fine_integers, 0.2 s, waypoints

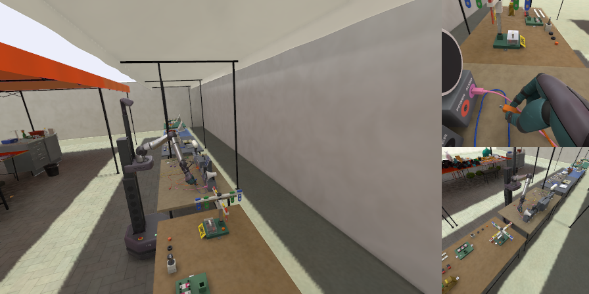R 540 -388 71, 53 -16 -84, -30 -95 0, 1, tips 17 35 124, 16 57 126, 7 45 63, -10 43 56, -22 42 51. Base. Camera 327 -2023 882, 28 92 -27, 95 -30 -5
54001,-38791,7140,28985,-4479,8695,78,1710,3513,12446,1590,5687,12564,666,4497,6274,-1000,4319,5579,-2184,4173,5063,0,0,0

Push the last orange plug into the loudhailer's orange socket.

56361,-39563,7177,29746,-1571,9098,58,1910,5513,11646,1990,3687,11664,663,4503,6274,-1012,4346,5567,-2147,4173,5057,19,4,5
